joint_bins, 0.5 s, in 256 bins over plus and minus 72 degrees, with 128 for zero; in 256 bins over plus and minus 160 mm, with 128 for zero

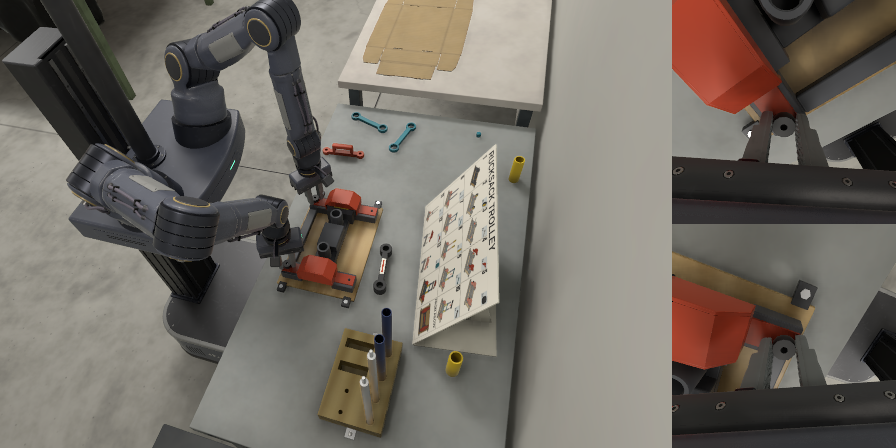R joints 17 69 26 115 86 -44 -28, 372 -113 54, 0 0 -100, -90 -44 1, 22. L joints -22 66 -18 115 -26 6 1, 374 118 53, 0 0 -100, -63 -78 0, 22. Torso joints 586. Base. Camera 787 -667 1095, -25 54 -80, 95 30 -10

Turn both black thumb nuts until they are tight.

130 130 130 128 125 125 218 0 136 127 137 128 81 133 72 1 129 128 128 128
